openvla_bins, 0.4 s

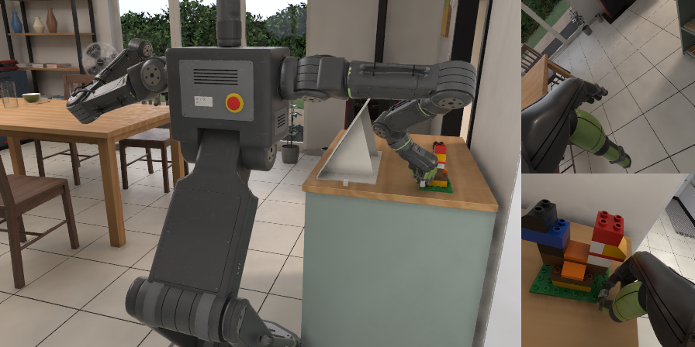R 499 22 1299, 19 80 57, 85 15 -50, 3, tips 16 33 124, 16 58 125, 6 45 63, -10 43 56, -22 42 51. L -369 -279 1625, 0 95 31, -35 29 -89, 96, tips 15 12 123, 21 -106 124, 4 -106 125, -13 -107 122, -28 -104 102. Base. Camera 1265, 0 -95 -31

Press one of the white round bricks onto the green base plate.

130 127 126 128 128 128 0 128 128 128 128 128 128 128 128 128 128 128 128 128 128 128 128 128 128 128 128 128 255 128 128 128 128 128 128 128 128 128 128 128 128 128 128 128 128 128 128
